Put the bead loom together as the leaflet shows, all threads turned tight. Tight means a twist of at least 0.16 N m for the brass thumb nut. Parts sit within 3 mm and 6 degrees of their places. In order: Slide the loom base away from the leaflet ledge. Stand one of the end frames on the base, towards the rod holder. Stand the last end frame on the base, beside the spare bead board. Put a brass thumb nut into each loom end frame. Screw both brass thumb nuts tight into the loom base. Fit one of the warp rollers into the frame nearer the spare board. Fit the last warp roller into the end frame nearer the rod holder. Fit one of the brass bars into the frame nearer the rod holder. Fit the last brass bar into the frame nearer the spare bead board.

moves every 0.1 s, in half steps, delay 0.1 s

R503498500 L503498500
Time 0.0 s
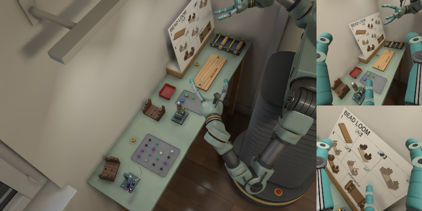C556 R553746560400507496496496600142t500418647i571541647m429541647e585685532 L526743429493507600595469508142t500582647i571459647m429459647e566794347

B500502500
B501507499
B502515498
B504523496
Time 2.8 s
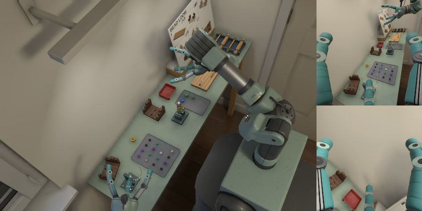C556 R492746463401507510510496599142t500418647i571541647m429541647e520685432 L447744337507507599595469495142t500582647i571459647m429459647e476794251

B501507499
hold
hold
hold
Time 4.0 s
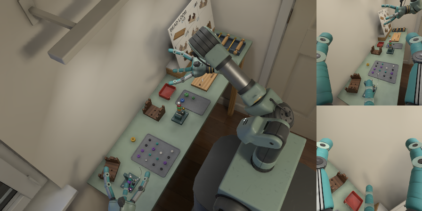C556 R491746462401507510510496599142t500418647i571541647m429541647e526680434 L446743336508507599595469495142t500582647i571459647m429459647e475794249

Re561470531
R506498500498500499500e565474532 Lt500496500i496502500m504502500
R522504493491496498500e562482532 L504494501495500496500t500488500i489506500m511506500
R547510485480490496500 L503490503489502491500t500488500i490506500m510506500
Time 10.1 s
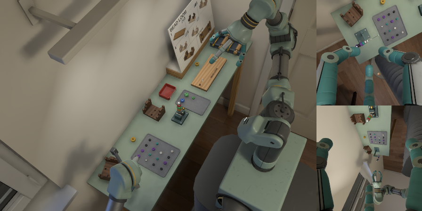C556 R537713446450586494533512406142t500418647i571541647m429541647e605717468 L446754345486591538549473583041t500529647i524486646m475486646e437737265

R421622580542492473500
R421620583542490473500
R423620584541488474500
R429618584541488474500
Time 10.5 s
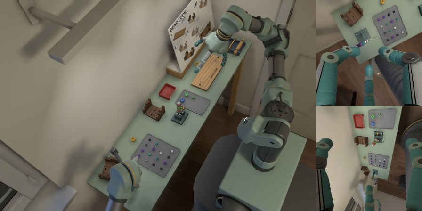C556 R524734460465593512541527413142t500418647i571541647m429541647e599720470 L446754345486591538549473583041t500529647i524486646m475486646e437737265

R437612577539486476500
R451592563533488480500
R465566547526490485500
R481536526
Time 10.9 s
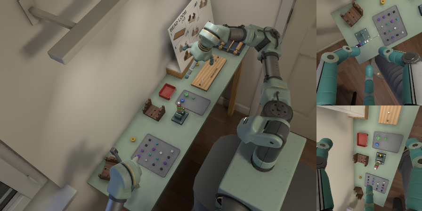C556 R515751473475593528551537423142t500418647i571541647m429541647e592724471 L446754345486591538549473583041t500529647i524486646m475486646e437737265

R492514509508498497500
hold
hold
hold
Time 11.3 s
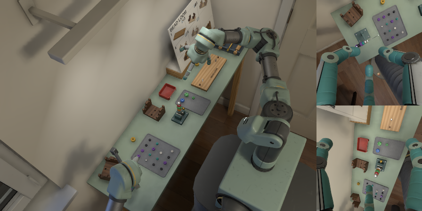C556 R514753474477592531553539424142t500418647i571541647m429541647e591725471 L446754345486591538549473583041t500529647i524486646m475486646e437737265

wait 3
R501496498
hold
hold
R508508506498498499500
R516524519498494496500
R530550539501490493500
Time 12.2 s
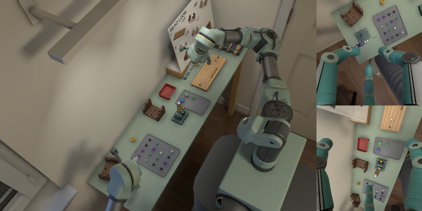C556 R514755475477593530554538425142t500418647i571541647m429541647e592726471 L446754345486591538549473583041t500529647i524486646m475486646e437737265

R544572556505486491500
R558590571513484488500
R566598580519484487500
R568598584520482486500
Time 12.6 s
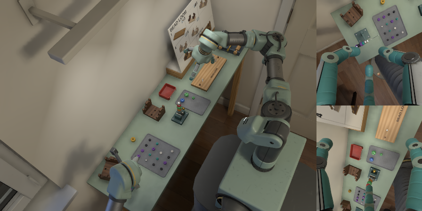C556 R522769487480592533562538432142t500418647i571541647m429541647e603730469 L446754345486591538549473583041t500529647i524486646m475486646e437737265

R569596585515482486500
R569596588509482484500
R569594588501482483500
R563590583483482480500
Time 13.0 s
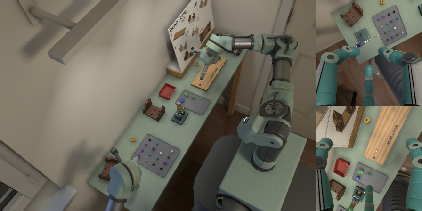C556 R534785502485592537572536441142t500418647i571541647m429541647e612733466 L446754345486591538549473583041t500529647i524486646m475486646e437737265

R555586574464482477500
R545584565449484477500
R534582553446484477500
R523572535456486484500
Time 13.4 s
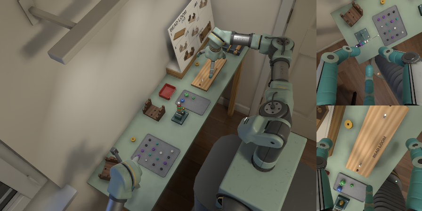C556 R542801513495599512581511443142t500418647i571541647m429541647e605737468 L446754345486591538549473583041t500529647i524486646m475486646e437737265

R514554517472490489500
R509532505487494494500
hold
hold
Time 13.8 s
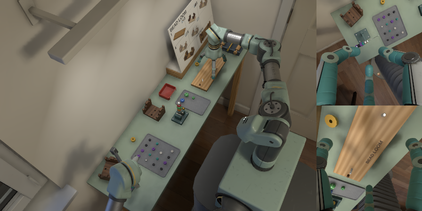C556 R544809515500600499584499446142t500418647i571541647m429541647e597740470 L446754345486591538549473583041t500529647i524486646m475486646e437737265

hold
hold
hold
R501516498503500500500
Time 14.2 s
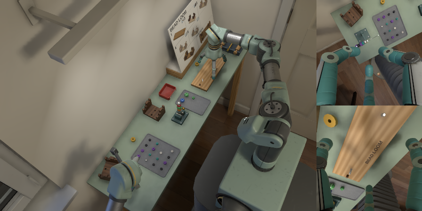C556 R544809515500600499584499446142t500418647i571541647m429541647e597740470 L446754345486591538549473583041t500529647i524486646m475486646e437737265

R503536500503502500500
R504556498
R504562498
R500556497
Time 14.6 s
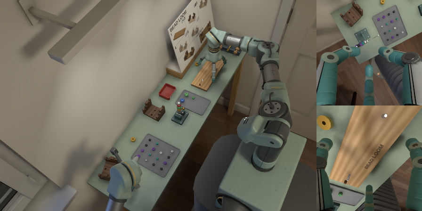C556 R545817516500600500584500446142t500418647i571541647m429541647e596743469 L446754345486591538549473583041t500529647i524486646m475486646e437737265

R500546497t500504500i497498500m503498500
R500528497t500510500i492496500m508496500
Rt500505502i494496503m506496503
Rt500510503i486492504m514491504
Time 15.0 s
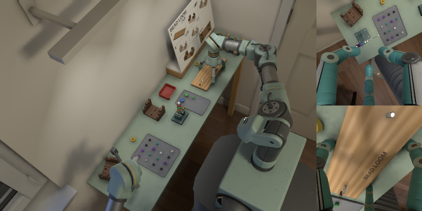C556 R544823516500600500584500446136t500424647i565538647m435539647e595746469 L446754345486591538549473583041t500529647i524486646m475486646e437737265

Rt500516503i478487504m522486504
Rt500518503i478486503m522486503
Rt500518502i483487502m517486502
R505500491t500520502i488486501m512486501
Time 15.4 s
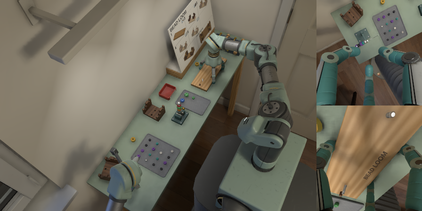C556 R544823516501600500584499446123t500426648i555536650m444537649e594746469 L446754345486591538549473583041t500529647i524486646m475486646e437737265

R510500485502498501500i490485501m510485501
R519500474t500518502i491484501m509484501
R527500465
R534500458502498501500i493485501m506485501
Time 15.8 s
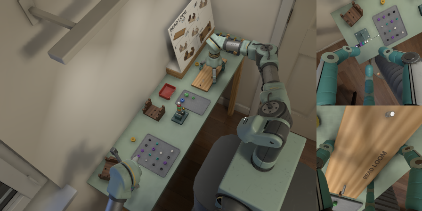C556 R546823513500600500584500446121t500423646i555534650m446534649e598745469 L446754345486591538549473583041t500529647i524486646m475486646e437737265

R533500455502496501500t500520504i494485501m505485501
R530500462i496486501m503486501
R522500471t500519504i498486501m502486501
R513500482i500487501m500487501
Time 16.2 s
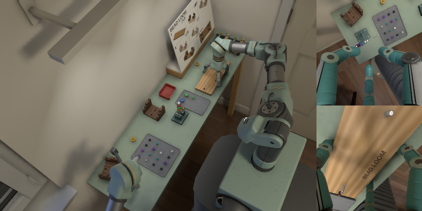C556 R551823507500600500585500448121t500422646i555533650m445533649e606743467 L446754345486591538549473583041t500529647i524486646m475486646e437737265

Rm499488501
R504502493t500521504i499486500m500486501
Rt500523504i498485500m501485500
hold
Rm500485500
Rt500512503i498495501m502495501
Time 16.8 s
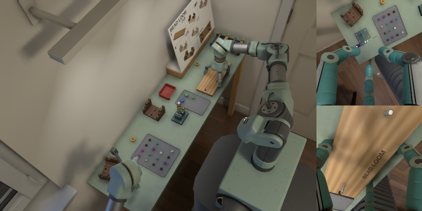C556 R551823506500600500585500448122t500421646i556532650m445533649e607742467 L446754345486591538549473583041t500529647i524486646m475486646e437737265

Rt500501500i500501500m500500501
Rt500499500i501501500m499501500
Rt500497500i503501501m497501501
Rt500497500i504501501m495502501
Rt500494500i509504500m490504500
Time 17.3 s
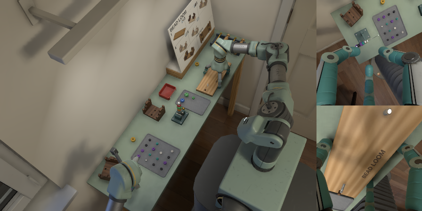C556 R552822506500600500585500448128t500417645i558534650m444534650e607742467 L446754345486591538549473583041t500529647i524486646m475486646e437737265

R503502497t500497500i510505498m486507497
Rt500501500i510506496m485507495
Rt500504501i509505496m487506495
Ri508504496m490504495
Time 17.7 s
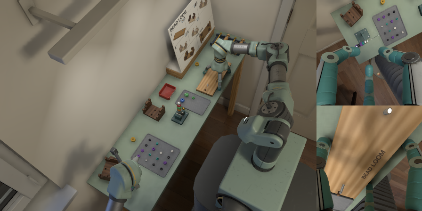C556 R552823506500600500585500448142t500416646i569540648m428542647e607742467 L446754345486591538549473583041t500529647i524486646m475486646e437737265

R501486498i504502498m499500499
R501466498i500500499m503498501
R500440497500498500500t500502501i491495501m512494502
R500416494502494501500i488493501m513493501
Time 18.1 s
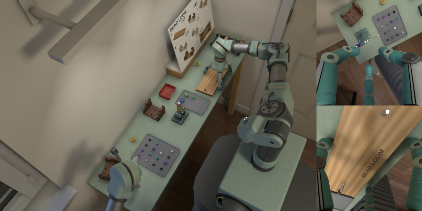C556 R552819506500600501585500448142t500418646i570540646m429540646e608741467 L446754345486591538549473583041t500529647i524486646m475486646e437737265

R488398480505484504500t500501500i489494500m511494500
R473384461510474506500i490495500m509495500
R449386433516464509500i490495500m510494500
R430396409525458511500i490494500m510494500
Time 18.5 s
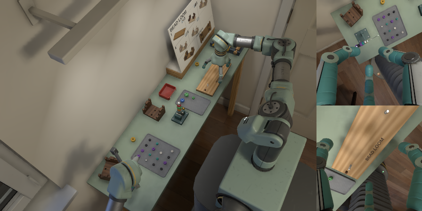C556 R548802501496600505591505459125t500419647i556533647m443533647e613735466 L446754345486591538549473583041t500529647i524486646m475486646e437737265

R415414390529456512500i490494500m510494500
R407430381532456512500i490494500m510494500
R400444377532458512500i490494500m510494500
R395456376531458510500i490494500m510494500
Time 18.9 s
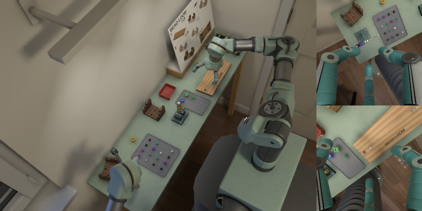C556 R533789483487597521598517485107t500419646i545526647m455526647e611734467 L446754345486591538549473583041t500529647i524486646m475486646e437737265

R392464377526458509500i490494500m510494500
R391470378520456507500i490494500m510494500e385516523
R389474381513456506500i490494500m511494500e371510519
R389478381506456502500i489494500m511494500
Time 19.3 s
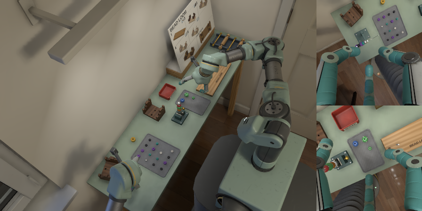C556 R514784463476592529597521512089t500418646i533519647m467519647e594736470 L446754345486591538549473583041t500529647i524486646m475486646e437737265

R387482383502456501500t500513501i497498499m503498499
R386484384500456500500t500522501i491495497m509495497
R385488386500456503500t500515500i497498500m503499500
R383492387502456501500t500515499
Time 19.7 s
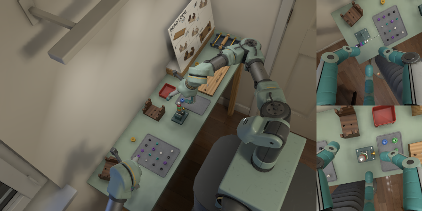C556 R494781444469592523591522537064t500437647i525514645m475514645e570737470 L446754345486591538549473583041t500529647i524486646m475486646e437737265

R381496387503456503500t500516499
R379498389503456503500t500516499
R378502390503456503500t500512500
R379504392502456501500t500512500
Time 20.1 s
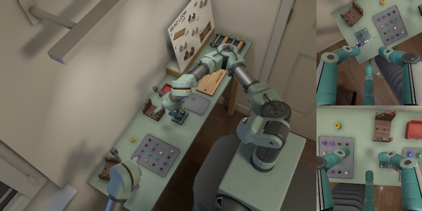C556 R474781425463591516578521559054t500453646i525514647m475515647e546738464 L446754345486591538549473583041t500529647i524486646m475486646e437737265

R378508393503456500500t500512500
R378512396505456497500t500512500
R374516398508456497500t500503499i498499499m502498499
R374522401511458496500t500506498i490494496m510494496e383494400
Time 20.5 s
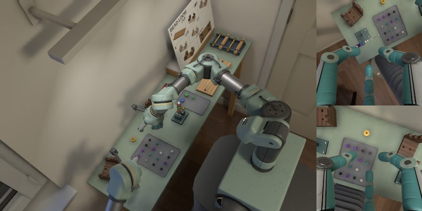C556 R453784407462592509561518577045t500466647i525514647m475515647e525738451 L446754345486591538549473583041t500529647i524486646m475486646e437737265

R375530403514458496500t500503500i500501500m499500500e392494395
R376540408517460499500i502502501m498501501e397502383
R380552416518460500500t500502501m495503502e408520377
R389564426520462501500t500503499i497498499m504498499
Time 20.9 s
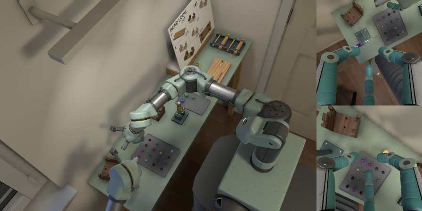C556 R431790391462592508541509591041t500469646i524514646m476514646e507737432 L446754344486591538549473583041t500529647i524486646m475486646e437737265

R411570447519468503500t500502500i501500500m499501500
R439568469515474505500
R468550488509484505500
R487528500e494516482
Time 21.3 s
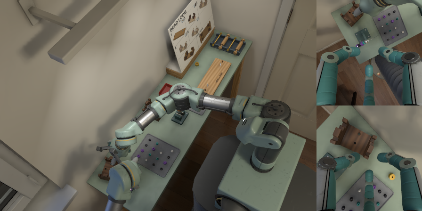C556 R418802384460591510526501597040t500471646i524514646m476514646e500743418 L446754344486591538549473583041t500529647i524486646m475486646e437736265

Re497504492
hold
R504498501500500500500
hold
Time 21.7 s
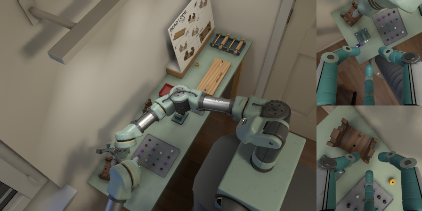C556 R417803384459591510525501597041t500471646i524514646m475515646e500743418 L446754345486591538549473583041t500529647i524486646m475486646e437736265

R503500500
R498514506
R494534510500502500500
R483558514
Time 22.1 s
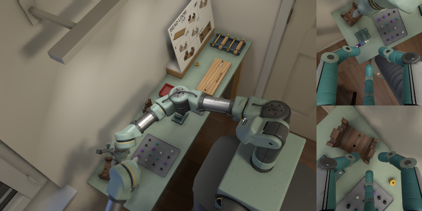C556 R417805385459591510525500597041t500471646i524514646m475515646e500745417 L446754344486591538549473583041t500529647i524486646m475486646e437736265

R476572513
R474566509
R479550506502500501500t500504500i497498500m503498500
R489526504t500511500i491494500m509494500
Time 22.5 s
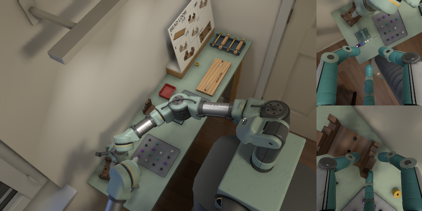C556 R412817386460591510525500597040t500472646i524514646m476514646e499751411 L446754345486591538549473583041t500529647i524486646m475486646e437736265

R497512503t500511500i490494500m510494500
Rt500512500i490494500m510494500
Rt500502499i497498499m503498499
Rt500509496i489494494m511494494
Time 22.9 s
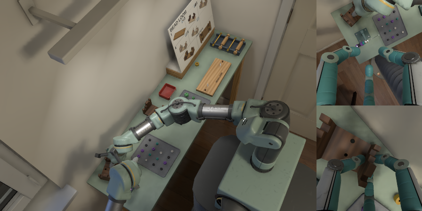C556 R411819387459591511525500597018t500483647i515509647m485509647e499752409 L446754345486591538549473583041t500529647i524486646m475486646e437736265

Rt500516491i481488487m519489487
Rt500521489i477486484m523486485
Rt500520489i485487489m515487489
Rt500521488i484487488m511487491
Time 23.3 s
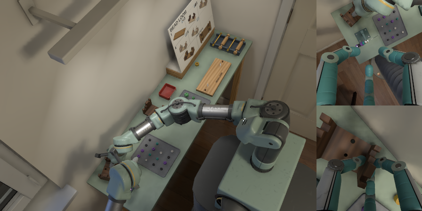C556 R411819387459591511525500597006t500485645i506507642m494507642e499753409 L446754345486591538549473583041t500529647i524486646m475486646e437736265

Ri485488488m510487492
Ri485487488
Rm510486492
hold
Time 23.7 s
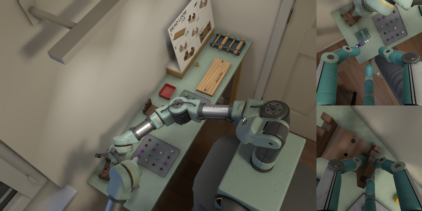C556 R411819387459591511525500597006t500485645i505507642m494507642e499753409 L446754345486591538549473583041t500529647i524486646m475486646e437736265

hold
Ri486486487m509485492
hold
R506494502i486485487m508485492
Rt500520489
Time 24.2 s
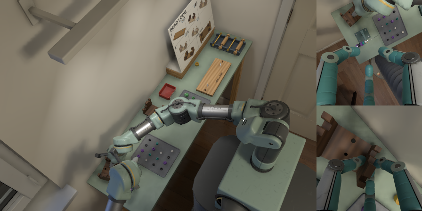C556 R411819387459591511525500597006t500485646i505507642m494506643e499752410 L446754345486591538549473583041t500529647i524486646m475486646e437736265

Ri485488488m508484492
hold
hold
R504480501t501521488m517489487
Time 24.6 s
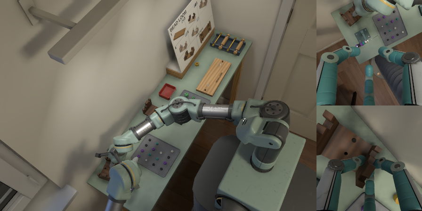C556 R411818387459591511525500597006t500484646i504507642m493506643e499752410 L446754345486591538549473583041t500529647i524486646m475486646e437736265

R507460501500502500500t501521488m517489487
R513430506500510500500t501521488
R528412513500520500500t501521488
R556404532500534500500t501521488e509424557
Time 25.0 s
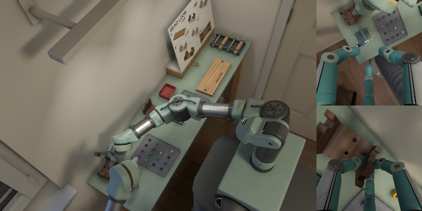C556 R412812387460591512528499596006t500484646i504507642m493506643e499747413 L446754345486591538549473583041t500529647i524486646m475486646e437736265

R586408547500542500500t501521488
R609420564500548500500t501521488
R619430567498550499500t501521488
R623438571498550499500t501521488e549432584
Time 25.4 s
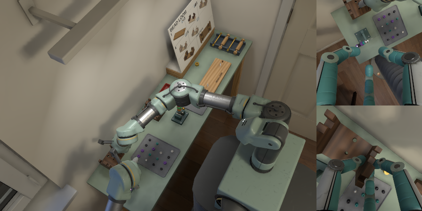C556 R426797395463590522550500587006t500484646i504507642m493506643e504734428 L446754345486591538549473583041t500529647i524486646m475486646e437737266

R625442570498550499500t501521488e553434577
R623440571498550499500t501521488e557434569
R622440570498550499500t501521488
R616440568500548497500t501521488
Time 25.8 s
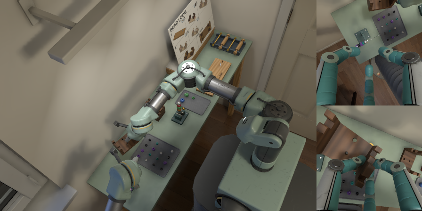C556 R446787407470590530572500569006t500484646i504507642m493506643e514723441 L446754345486591538549473583041t500529647i525486646m475486646e437737265

R606438561500544497500t501521488
R585444549501536498500t501521488
R562460535500528500500t501521488
R536478520t501521488
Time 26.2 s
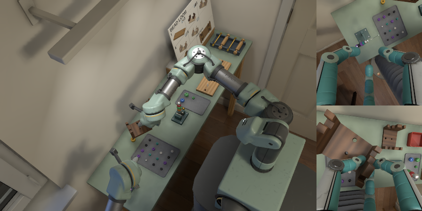C556 R462778417479591537586500550006t500484646i504507642m493506643e522715448 L446754345486591538549473583041t500529647i524486646m475486646e437737265

R516488509t501521488
Rt501521488
Rt501521488
Rt501521488
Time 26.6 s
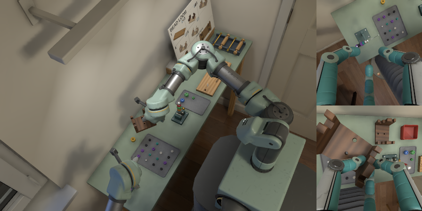C556 R465777419481591537589500546006t500484646i504507642m493506643e524714449 L446754345486591538549473583041t500529647i525486646m475486646e437737265

Rt501521488
Rt501521488
Rt501521488
R502500501t501521488
Rt501521488
Rt501521488
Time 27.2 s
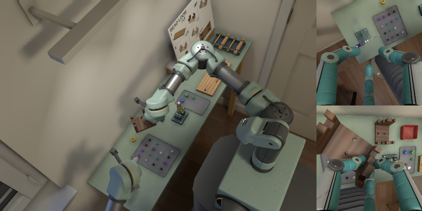C556 R465777419481591537589500546006t500484646i504507642m493506643e523714449 L446754345486591538549473583041t500529647i524486646m475486646e437737265

Rt501521488
Rt501521488
Rt501521488
Rt501521488
Rt501521488 B500497498
Rt501521488 B502489492
Rt501521488 B504477483
